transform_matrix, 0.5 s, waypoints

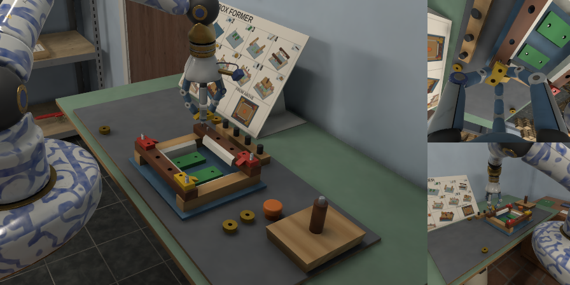R 520 81 120, 5 3 -100, -100 1 -5, 30, tips 0 -23 147, 20 13 147, -20 12 147. Base. Camera 1 -744 609, 48 71 -51, 84 -54 3
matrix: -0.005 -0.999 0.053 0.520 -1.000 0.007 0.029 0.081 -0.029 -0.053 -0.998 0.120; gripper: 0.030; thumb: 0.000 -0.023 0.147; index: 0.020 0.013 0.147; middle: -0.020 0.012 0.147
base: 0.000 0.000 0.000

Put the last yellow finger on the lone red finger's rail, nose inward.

matrix: 0.013 -0.999 0.041 0.520 -1.000 -0.012 0.026 0.080 -0.025 -0.041 -0.999 0.113; gripper: 0.015; thumb: 0.000 -0.011 0.142; index: 0.016 0.004 0.144; middle: -0.016 0.004 0.144
